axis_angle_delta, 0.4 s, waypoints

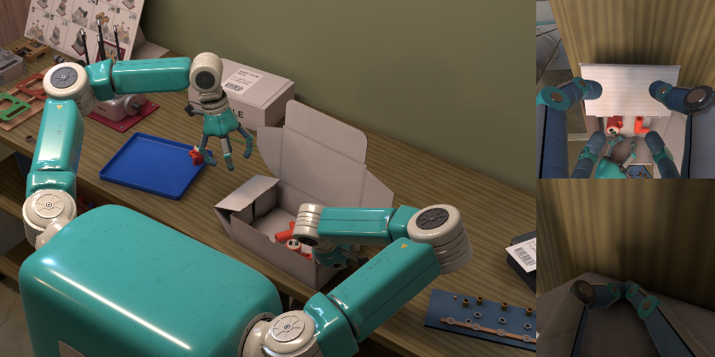R 472 -134 27, 50 -8 -86, -54 75 -38, 18, tips 0 -8 122, 4 0 127, 0 23 122, -25 0 122. L 486 174 174, 1 -22 -98, 76 64 -14, 60, tips 0 37 124, 37 0 123, 0 -37 123, -37 0 123. Base. Camera -624 -695 1296, 63 43 -64, 56 -83 -1

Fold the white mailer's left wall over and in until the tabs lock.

right position: 0.1 0.0 -0.9; rotation: -0.69 -0.63 -0.37 1.4; gripper: 0.3; thumb: 0.0 0.4 -0.2; index: -0.6 0.0 -0.3; middle: 0.0 -0.1 0.0; ring: 0.0 0.0 0.0
left position: 0.5 0.5 -1.2; rotation: -0.99 0.11 -0.10 8.2; gripper: 6.0; thumb: 0.0 -0.1 0.0; index: -0.1 0.0 0.0; ring: 0.0 0.0 0.0
base: 0.0 0.0 0.0
